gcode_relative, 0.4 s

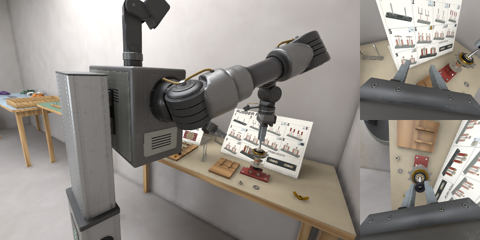R 576 -242 201, 0 0 -100, 80 60 0, 24. L 574 -23 161, 76 -42 -49, -48 -88 0, 50. Base. Camera -235 -571 488, 64 72 -27, 76 -65 5

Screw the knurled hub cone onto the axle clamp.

T1 G91 G1 X-1.0 Y0.8 Z-5.6 A0.0 B0.0 C0.0 S12.9
